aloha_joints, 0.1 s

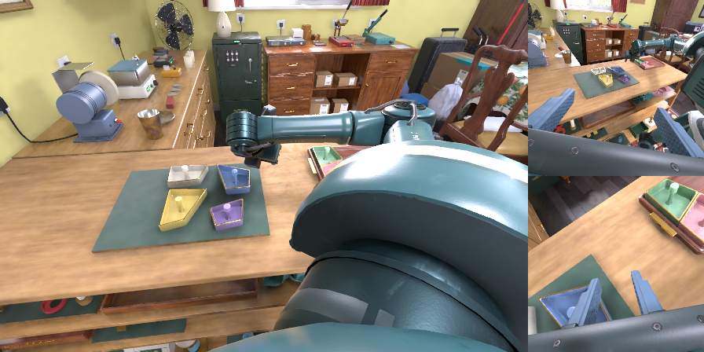R joints 43 78 -50 119 -140 100 106, 406 -491 107, 21 -61 -76, -95 -32 0, 42. L joints 21 59 24 111 -48 90 -43, 356 287 364, 19 -94 -28, -98 -16 -13, 110. Torso joints 394. Base. Head -52 40. Camera 81 -67 491, 47 -61 -64, -79 -61 0
[0.375, 1.029, 0.411, 1.935, -0.829, 1.567, -0.749, 1.00, 0.743, 1.367, -0.877, 2.072, -2.436, 1.752, 1.845, 0.38, 0.394, 0.000, 0.000, 0.000, -0.915, 0.697]

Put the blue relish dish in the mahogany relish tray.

[0.375, 1.029, 0.411, 1.935, -0.828, 1.567, -0.749, 1.00, 0.833, 1.232, -0.921, 2.029, -2.479, 1.793, 1.779, 0.38, 0.393, 0.000, 0.000, 0.000, -0.912, 0.696]
